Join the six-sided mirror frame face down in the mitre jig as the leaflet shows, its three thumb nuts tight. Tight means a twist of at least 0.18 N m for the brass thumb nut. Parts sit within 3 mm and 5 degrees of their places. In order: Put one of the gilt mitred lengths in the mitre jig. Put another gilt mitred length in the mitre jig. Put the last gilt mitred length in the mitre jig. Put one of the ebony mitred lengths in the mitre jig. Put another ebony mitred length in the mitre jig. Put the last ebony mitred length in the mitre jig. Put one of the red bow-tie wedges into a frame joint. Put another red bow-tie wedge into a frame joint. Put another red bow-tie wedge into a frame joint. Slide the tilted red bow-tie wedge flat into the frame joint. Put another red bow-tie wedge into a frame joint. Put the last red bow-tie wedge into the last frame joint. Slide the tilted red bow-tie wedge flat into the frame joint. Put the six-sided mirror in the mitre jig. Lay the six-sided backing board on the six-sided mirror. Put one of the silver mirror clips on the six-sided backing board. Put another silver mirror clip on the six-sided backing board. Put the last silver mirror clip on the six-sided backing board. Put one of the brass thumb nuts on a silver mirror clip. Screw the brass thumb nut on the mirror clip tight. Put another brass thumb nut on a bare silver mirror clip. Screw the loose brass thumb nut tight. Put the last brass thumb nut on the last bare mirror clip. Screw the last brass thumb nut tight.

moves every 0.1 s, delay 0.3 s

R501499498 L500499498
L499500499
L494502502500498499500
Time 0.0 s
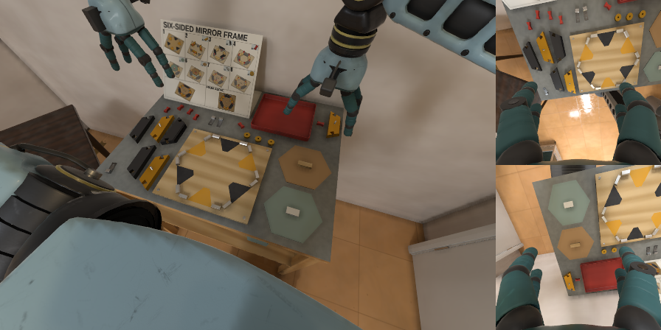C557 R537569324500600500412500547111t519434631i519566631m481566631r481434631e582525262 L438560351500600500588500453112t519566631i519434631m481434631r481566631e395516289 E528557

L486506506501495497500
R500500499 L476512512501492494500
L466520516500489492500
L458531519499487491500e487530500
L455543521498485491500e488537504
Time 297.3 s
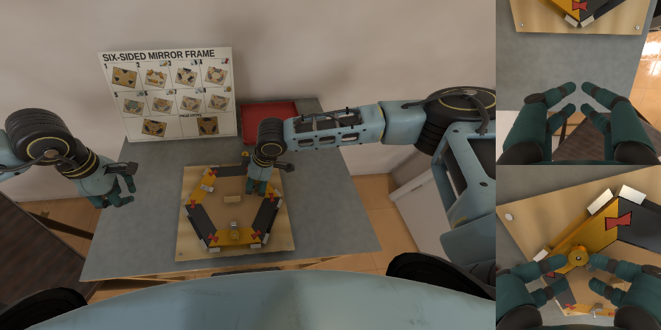C558 R504634316485599500497500400025t518479609i519521609m481521609r481479609e583555301 L420609294500600500510500400007t519512631i519489631m481488631r481511631e371544236 E495558

hold
hold
R501502499t500505500i500495500m500495500r500505500
R501504499
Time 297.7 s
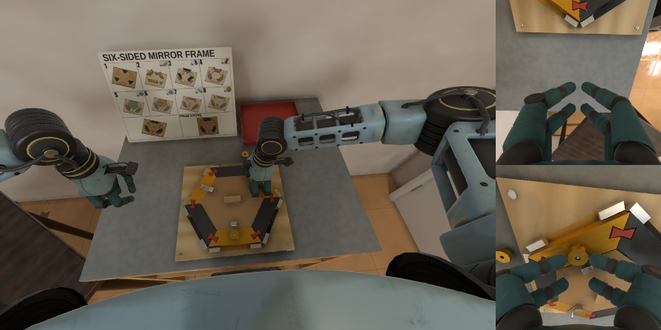C558 R504634314484599497518500402025t518479609i519521609m481521609r481479609e583555301 L420609294500600500510500400007t519512631i519489631m481488631r481511631e371544236 E495558

R500505499i500495500m500495500
R500503500500502500500t500501499i500498499m500498499r500502499
R501503502500514500500t500502499i500496498m500498498r500502498
R501503504500528500500m500498498r500502498
R502502507500546500500e499502500
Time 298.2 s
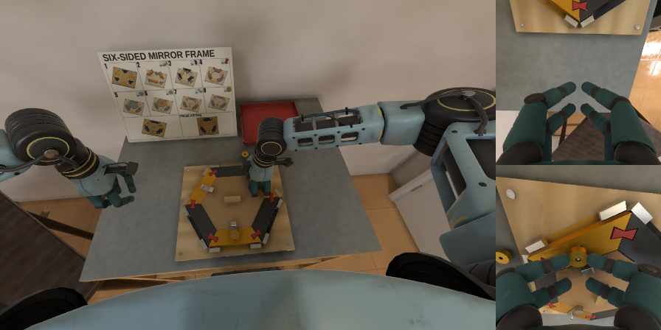C558 R503635315484599497518500402018t518483609i519517609m481517609r481484609e583555301 L420609294500600500510500400007t519512631i519489631m481488631r481511631e371544236 E495558

R503502509500558500500e499502500
R505502510500566500500
R507502509500569500500
R509502508501570501500
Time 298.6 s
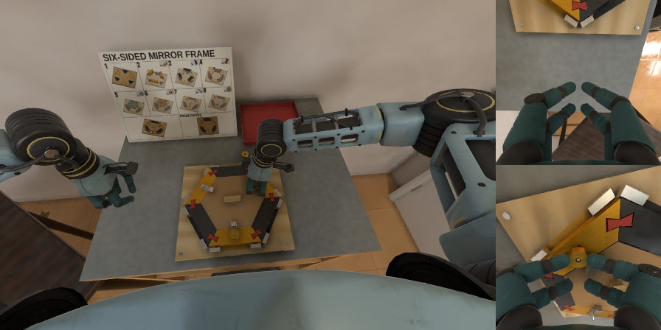C558 R504635317485599503482500402018t518483608i519517608m481515607r481485607e583556302 L420609294500600500510500400007t519512631i519489631m481488631r481511631e371544236 E495558

R511502506501570501500
R512502504501570500500e496510500
R513502502501570500500e495510500
R513502500501570500500e494510500
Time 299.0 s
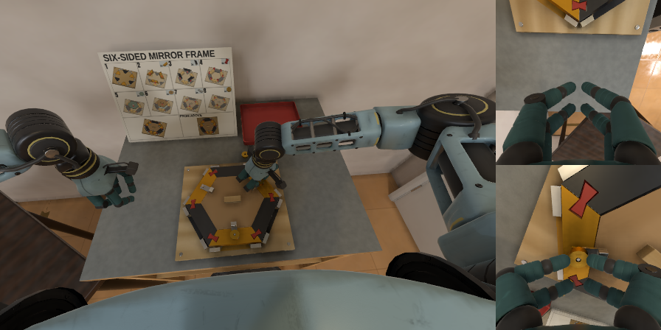C558 R506635320492599513417500444018t518483608i519517608m481515607r481485607e583558301 L420610294500600500510500400007t519512631i519489631m481488631r481511631e371544236 E495558

R513502498501569500500e495512499
R512502497501561500500e495511499
R510502496501550500500t500501500i500497499e496509499
R507502497500532500500i500499500
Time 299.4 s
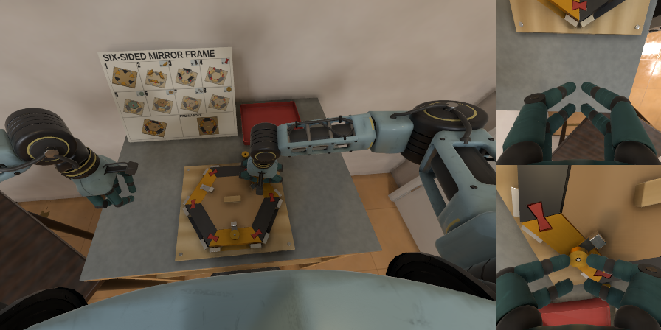C558 R510635321504599515402500522018t518483608i519517608m481515607r481485607e581561301 L420609294500600500510500400007t519512631i519489631m481488631r481511631e371544236 E495558

R504501498500517500500t500499500i500501500m500501500r500499500
R503500499t500497500i500503500m500503500r500497500
R502499500501500500500
R500497501501487500500i500502500
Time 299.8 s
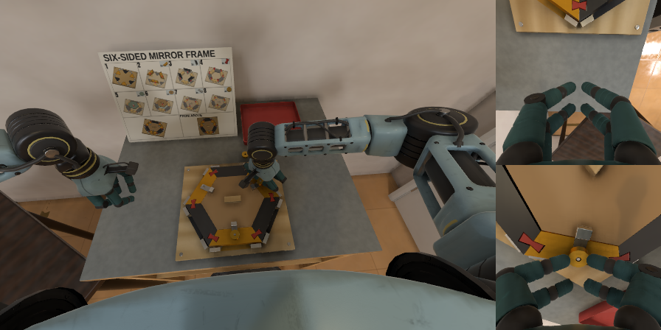C558 R512635319510599511427500569018t518483608i519518608m481515607r481485607e581564301 L420610294500600500510500400007t519512631i519489631m481488631r481511631e372544237 E495558

R498496502500473500500
R494496503500457500500m500502500r500498500
R492498503500445500500t500499500m500503501r500497501
R491499502500437500500t500499501r500497502e505488501
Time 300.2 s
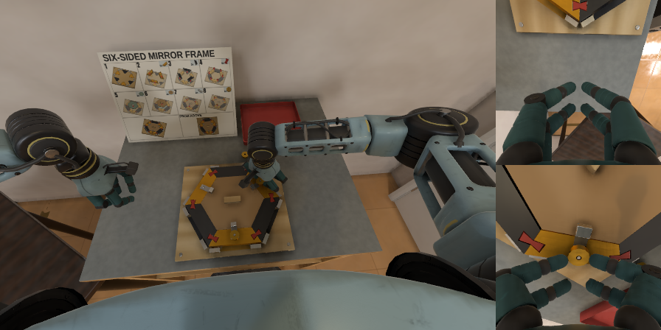C558 R512635319510599512424500565024t518480608i519520608m481517607r481483607e580564300 L420610294500600500510500400007t519512631i519489631m481488631r481511631e371544236 E495558

R490499500500434500500i500500501m500502502e504488501
R491500497500434500500e504488501
R490499496500434500500m500501501
R491499494500434500500
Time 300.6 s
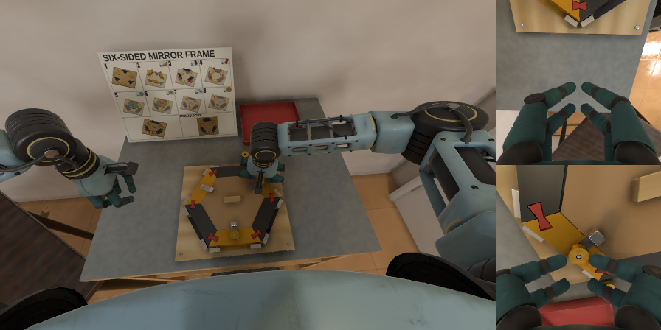C558 R509634321501599515400500506025t518479609i519521608m481520608r481480608e582561301 L420609294500600500510500400007t519512631i519489631m481488631r481511631e371544236 E495558

R492499492500434500500
R494500491500434501500
R496500490500434501500e500492501
R498500489500434501500
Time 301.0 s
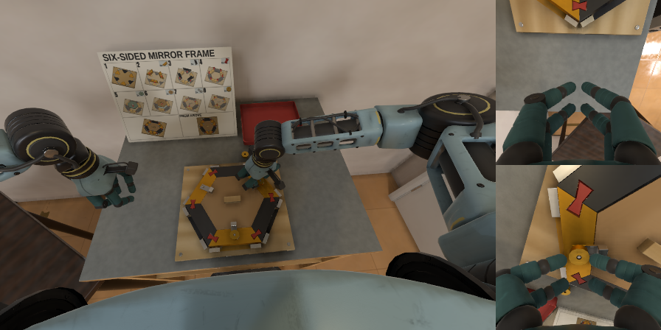C558 R505634319491599511425500434025t518479609i519521609m481521609r481480609e583557301 L420609294500600500510500400007t519512631i519489631m481488631r481511631e371544236 E495558

R500499488500433500500
R502499488500433500500
R504499488500435500500
R505500490500443501500
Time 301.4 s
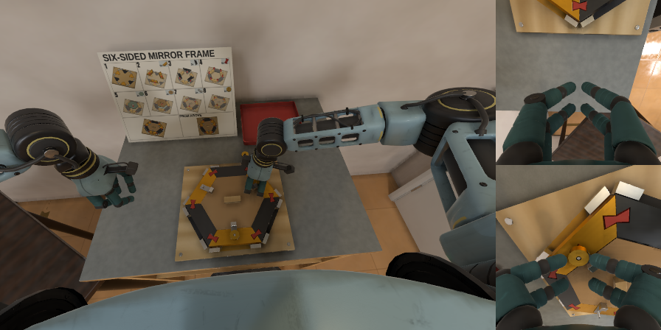C558 R504634316485599501493500400025t518479609i519521609m481521609r481480609e583555301 L420609294500600500510500400007t519512631i519489631m481488631r481511631e371544236 E495558

R505499493500453501500e496497502
R504500495500470500500
R503499497500485500500
hold
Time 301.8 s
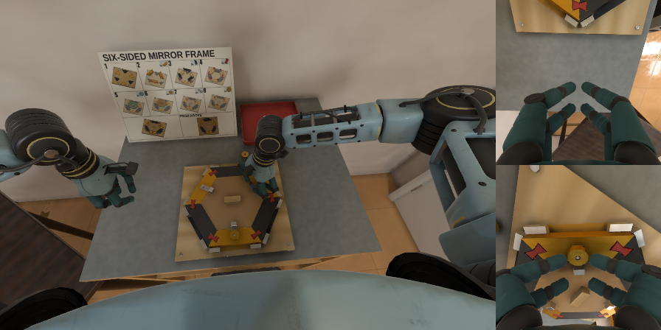C558 R505634312488599491561500421025t518479609i519521609m481521609r481480609e582555302 L420609294500600500510500400007t519512631i519489631m481488631r481511631e371544236 E495558

hold
hold
hold
R501503500t500505500i500495500m500495500r500505500
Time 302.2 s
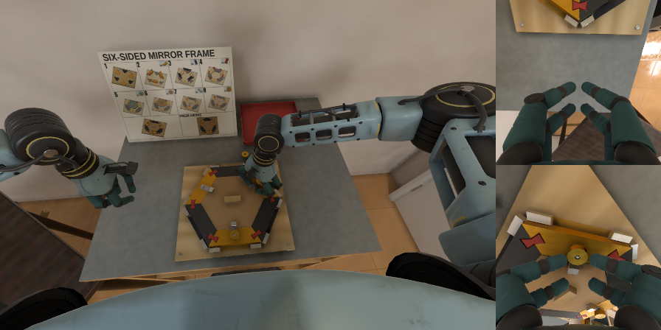C558 R505634311490599488576500435025t518479609i519521609m481521609r481480609e581554302 L420609294500600500510500400007t519512631i519489631m481488631r481511631e371544236 E495558

R501505500
R501505499t500505500i500495500
R501503499500502500500t500501499i500498498m500498499r500502499
R499503500500514500500t500501498i500496497m500498498r500502498
R498503503500529500500
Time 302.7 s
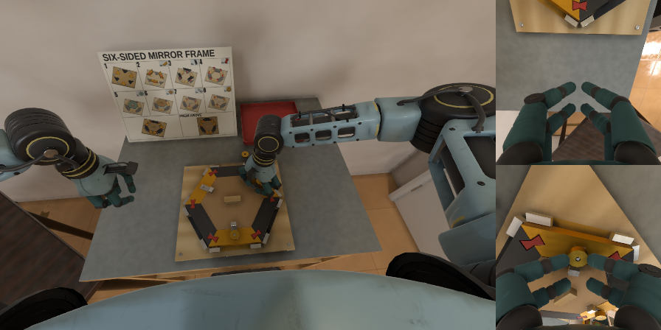C558 R505635312490599488576500435018t518483609i519518609m481517609r481483609e581554302 L420609294500600500510500400007t519512631i519489631m481488631r481511631e371544236 E495558

R497502506500547500500i500497498
R497502508500560500500i500497499e504503498
R498501510500568501500e504502498
R500501511500571501500t500501500e504503498
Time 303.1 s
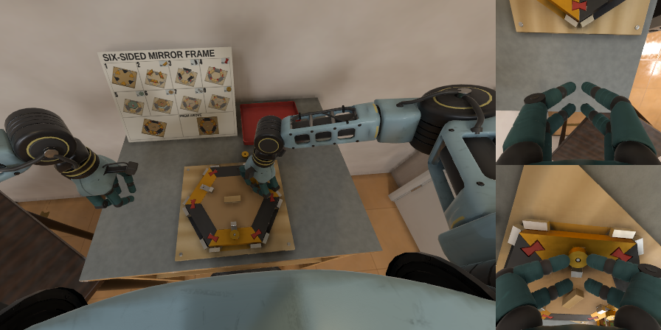C558 R505635313488599491561500421018t518483607i519517608m481515607r481485607e581555302 L420609294500600500510500400007t519512631i519489631m481488631r481511631e371544236 E495558

R503501511500572501500e503505498
R505501511500572501500e500506499
R507502510500572501500
R509502509500572501500
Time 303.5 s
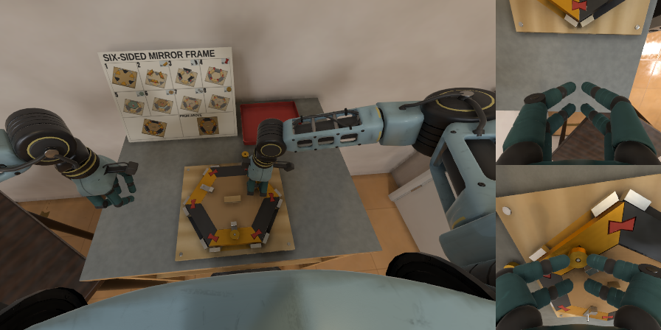C558 R504635316485599502488500401018t518483607i519517608m481515607r481486607e583556302 L420609294500600500510500400007t519512631i519489631m481488631r481511631e371544236 E495558

R511502507501572500500
R512501505501571500500
R512501503501563500500e496508500
R510501501501551500500i500497499
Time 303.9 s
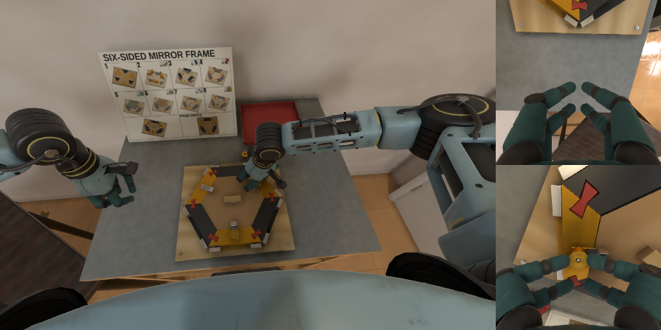C558 R506635320491599512418500443018t518483607i519517608m481515607r481486607e583558301 L420609294500600500510500400007t519512631i519489631m481488631r481511631e371544236 E495558

R508501500501533500500i500499500
R505500500t500499500i500501500m500501500r500499500
R503499500t500497500i500503500m500503500r500497500
R502498500
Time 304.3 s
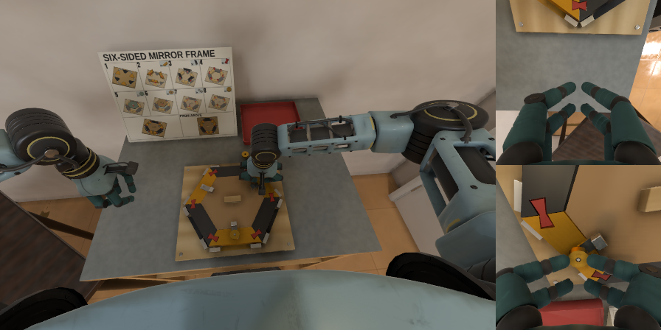C558 R509635321502599515400500510018t518483607i519517608m481515607r481486607e582561301 L420609294500600500510500400007t519512631i519489631m481488631r481511631e371544236 E495558

R501497500503498500500
R500495499506495500500t500496501i500504501m500506501r500494501
R499495499508492499500t500496501i500504501m500506501r500493501
R499496499508492499500m500506502r500494502
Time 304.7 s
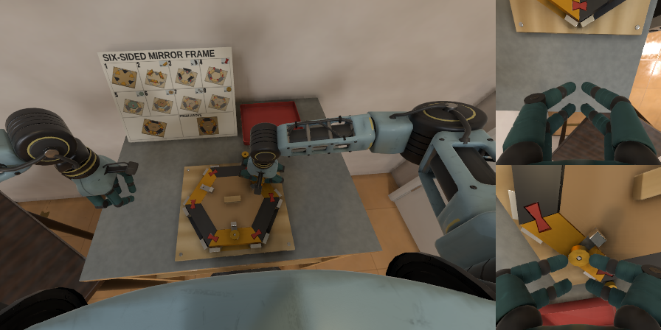C558 R510635321503599516402500518024t518480608i519520608m481517607r481483607e581561301 L420609294500600500510500400007t519512631i519489631m481488631r481511631e371544236 E495558

R500498499506494499500t500498501
Rr500498501
R501500500
hold
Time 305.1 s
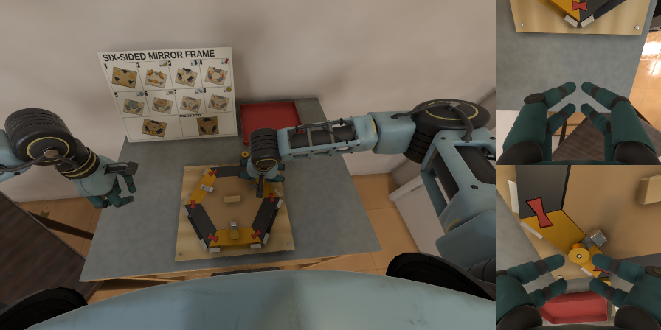C558 R509634321503597524401500510031t518476608i519524609m481523608r481477608e582560301 L420609294500600500510500400007t519512631i519489631m481488631r481511631e371544236 E495558

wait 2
R501503499m500501500
R500507499t500506500i500494500m500494500r500506500
R500508499t500512500i500488500m500488500r500512500
R500506499t500506500i500495500m500495500r500505500
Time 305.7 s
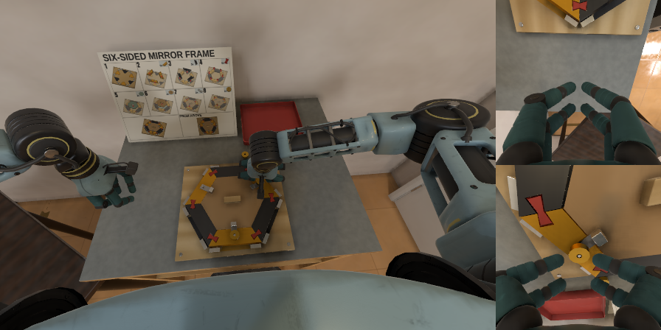C558 R509634321502596526400500509032t518476609i519524609m481524609r481476609e582560301 L420609294500600500510500400007t519512631i519489631m481488631r481511631e371544236 E495558

Rt500502498i500495497m500495497r500505497
Rt500505494i500490492m500493493r500507493
Rt500509492i500484488m500487489r500513489
R502500498500501500500r500511492
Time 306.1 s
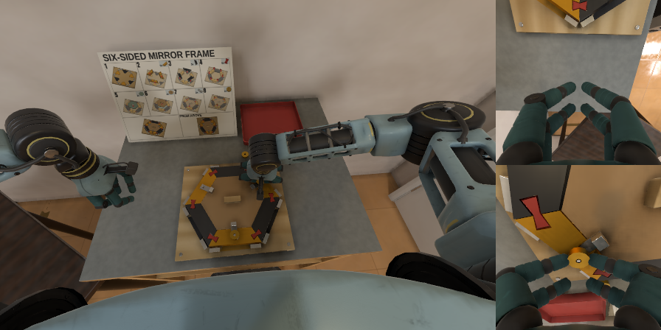C558 R509636321503597526400500509019t518483610i519518610m481516609r481484609e581561301 L420609294500600500510500400007t519512631i519489631m481488631r481511631e371544236 E495558

R503500498500508500500t500510495i500484490m500491496r500508496
R504499498500515500500t500510495m500496500r500504500
R505499498500521500500
R505500498500523500500t500510494
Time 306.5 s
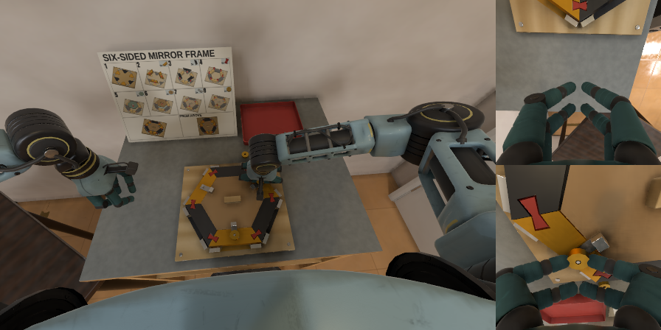C558 R509636321503597526400500509018t518483607i519517607m481507601r481493601e581562301 L420609294500600500510500400007t519512631i519489631m481488631r481511631e371544236 E495558

R505500498500524500500
R505500497500524500500
R504500497500524500500e494504501
R504500497501524500500e494503501
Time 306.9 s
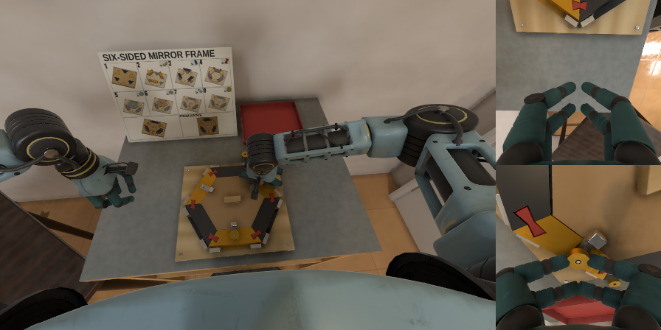C558 R510636321508597524404500529017t518483608i519517608m481506603r481494603e580563301 L420609294500600500510500400007t519512631i519489631m481488631r481511631e371544236 E495558

R504500497501524500500e494503501
R504500496501524500500t500509494i500485490m500498498r500502498
R504500496500524500500
R503500496500523500500
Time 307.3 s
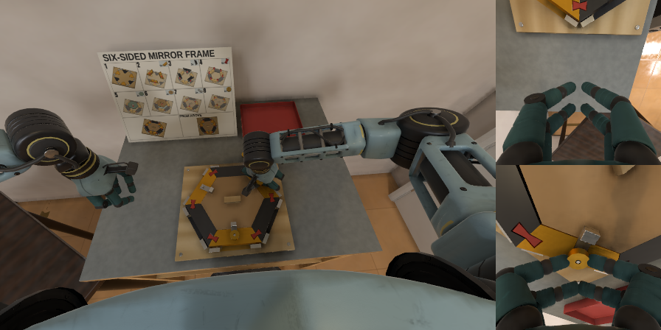C558 R512636320514597521416500555017t518483608i519517608m481506603r481494603e578565301 L420609294500600500510500400007t519512631i519489631m481488631r481511631e371544236 E495558

R503500497500519500500
R502500497500514500500
R502500498500511500500
R501500498500509500500
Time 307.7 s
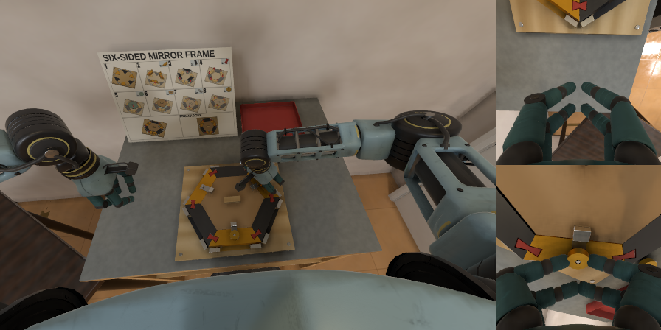C558 R513636319520597517435500576017t518483608i519517608m481506603r481494603e577567301 L420610294500600500510500400007t519512631i519489631m481488631r481511631e371544236 E495558

R501500498500508500500
R501500498500508500500
R502499498500509500500
R502499498501509500500
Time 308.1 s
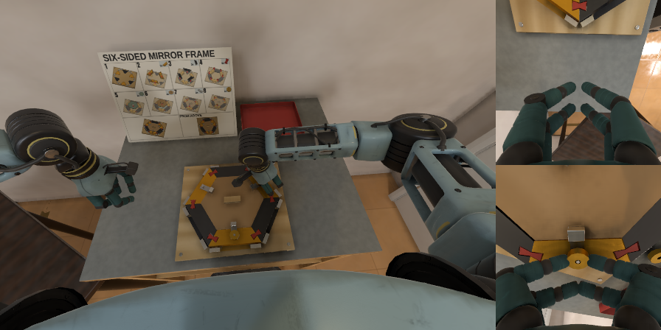C558 R513636319522597514446500584018t518483608i519517608m481506603r481494603e576568301 L420609294500600500510500400007t519512631i519489631m481488631r481511631e371544236 E495558

R500500499500498500500
R500500500
hold
hold
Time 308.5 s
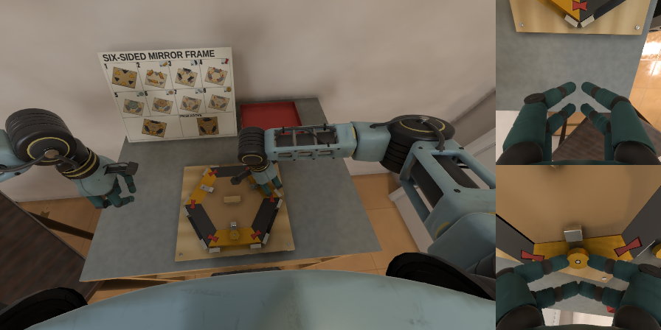C558 R514636318523597512454500589018t518483608i519517608m481506603r481494603e576569301 L420610294500600500510500400007t519512631i519489631m481488631r481511631e371544236 E495558

hold
R501500499501505500500
R501500498501509500500
R502500497501513500500
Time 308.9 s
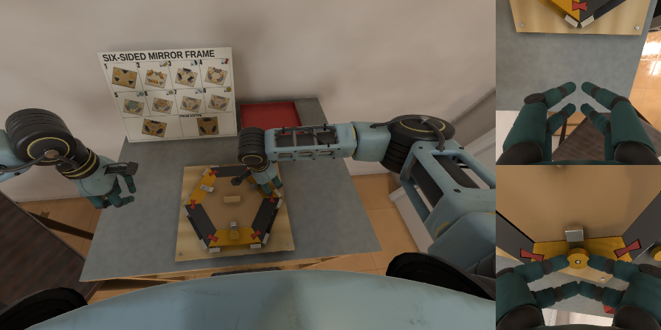C558 R513636318522597512450500587018t518483608i519517608m481506603r481494603e576569301 L420609294500600500510500400007t519512631i519489631m481488631r481511631e371544236 E495558

R502500497500513500500
R501500498500510500500
hold
hold
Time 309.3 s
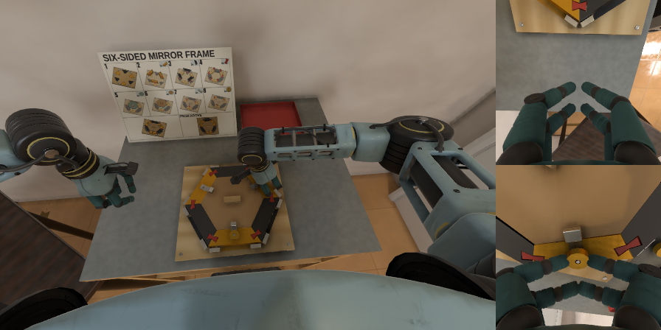C558 R514636318523597511457500590018t518483608i519517608m481506603r481494603e575569301 L420609294500600500510500400007t519512631i519489631m481488631r481511631e371544236 E495558

hold
Rt500508496i500488493m500498499r500502499
Rt500503499i500496498m500499500r500501500
Rt500499500i500501500m500501500r500499500
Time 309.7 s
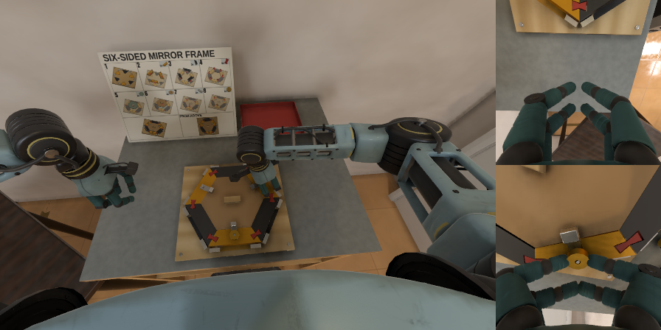C558 R514636318524597509464500593018t518482608i519517608m481506603r481494603e575570301 L420609294500600500510500400007t519512631i519489631m481488631r481511631e371544236 E495558

R501500499t500497499i500503500m500503500r500497500
Rt500495499i500505500m500505500r500495500
Rt500494501i500507501m500513503r500487503
Rt500494501m500513504r500487504
Rt500498501i500502501m500512505r500488505
Rt500501500
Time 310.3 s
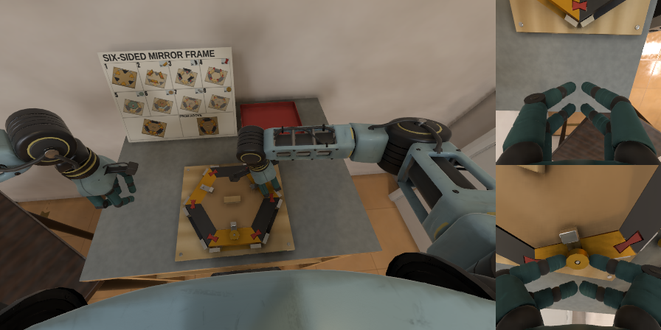C558 R514636317524597509464500593026t518478608i519521608m481510603r481490603e575570300 L420610294500600500510500400007t519512631i519489631m481488631r481511631e371544236 E495558

Rt500501500
Rm500502501r500498501
R501499499
R501498499
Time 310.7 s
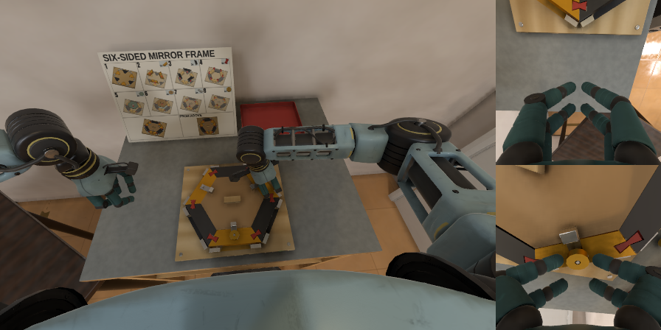C558 R514636317524597509465500594032t518476609i519524609m481523608r481477608e575570300 L420609294500600500510500400007t519512631i519489631m481488631r481511631e371544236 E495558

R501497499
R501495500
R501491500
R501488501500498500500
R497485508499490501500
R491485519499479502500t500498501i500502501m500502501r500498501
